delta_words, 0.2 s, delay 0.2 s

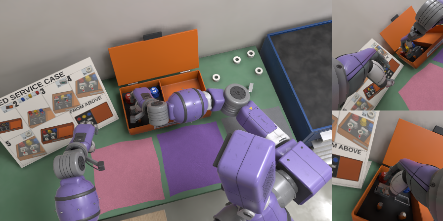R -152 1224 581, -30 95 8, -23 -15 96, 22, tips 15 28 124, 24 65 125, 7 65 125, -10 40 65. L -273 1097 391, 0 98 17, -1 17 -98, 37, tips 15 -20 124, 21 -73 126, 4 -73 125, -12 -73 121. Base. Camera 1300, -2 91 41, 100 3 0

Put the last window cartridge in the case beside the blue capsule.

R right 26 up 34 away 6 ccw 1 open 10t500495500i500505500m499505500r500500500 L close 1t500500500 B500500500
